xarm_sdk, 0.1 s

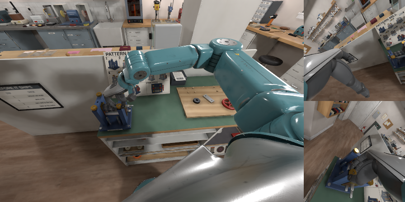R 451 -53 1033, 0 0 -100, 65 76 0, 16, tips 14 30 124, 24 59 124, 6 64 125. L 413 230 1322, 0 0 -100, -100 0 0, 96, tips 15 12 123, 21 -106 124, 4 -106 125. Base. Head -30 48. Camera 128 -39 1385, 58 -34 -74, -50 -87 0
right.set_servo_cartesian([451.3, -53.1, 1033.0, 180.0, 0.0, 139.8])
right.set_gripper_position(144)
right.move_thumb(14.2, 30.1, 123.8)
right.move_index(23.6, 59.0, 124.3)
right.move_middle(6.5, 63.8, 125.1)
left.set_servo_cartesian([412.6, 230.4, 1322.4, 180.0, 0.0, -90.0])
left.set_gripper_position(850)
left.move_thumb(15.2, 12.0, 123.1)
left.move_index(21.2, -105.7, 124.2)
left.move_middle(4.1, -106.2, 125.3)
base.move(0.0, 0.0, 0.0)
head.move(-30.0, 47.9)

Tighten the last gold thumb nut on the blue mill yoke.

right.set_servo_cartesian([452.1, -53.2, 1033.0, 180.0, 0.1, 132.3])
right.set_gripper_position(2)
right.move_thumb(18.8, 59.5, 111.9)
right.move_index(21.6, 46.5, 119.6)
right.move_middle(5.2, 47.4, 117.6)
left.set_servo_cartesian([412.9, 230.1, 1322.4, 180.0, 0.0, -90.0])
